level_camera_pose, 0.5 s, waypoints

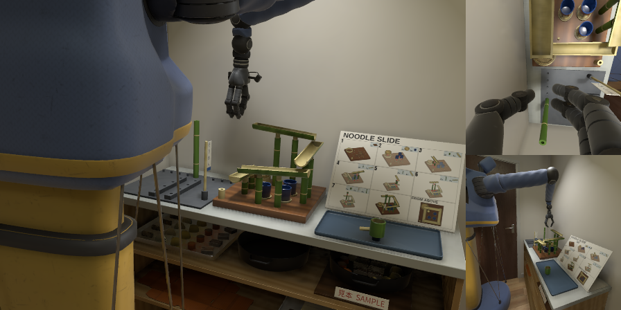R 29 228 1612, -2 99 12, -46 10 -88, 30, tips 0 -27 177, 15 26 178, -15 26 178. Base. Camera 1341, 1 24 97, 100 -3 0
R507557653498599512454510412030t500500500i500500500m500500500 B500500500

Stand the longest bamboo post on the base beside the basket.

R465559674493600500450496414030
